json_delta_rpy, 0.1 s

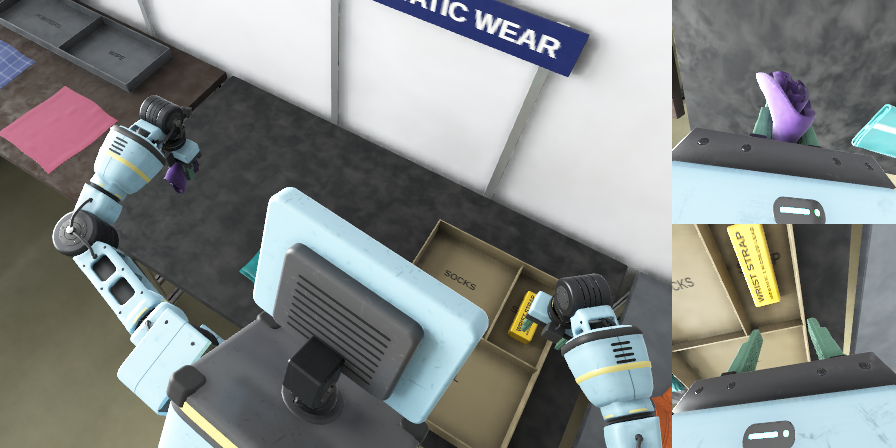R 567 -269 127, 1 0 -100, 9 -100 1, 64. L 419 645 123, 1 1 -100, 14 -99 -1, 24. Base. Camera 2 -144 1184, 42 31 -85, 60 -80 0

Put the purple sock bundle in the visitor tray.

{"right": {"position": {"x": -5.4, "y": -2.2, "z": 0.4}}, "left": {"position": {"x": 6.6, "y": -23.0, "z": -0.2}, "grip": 0.19}}
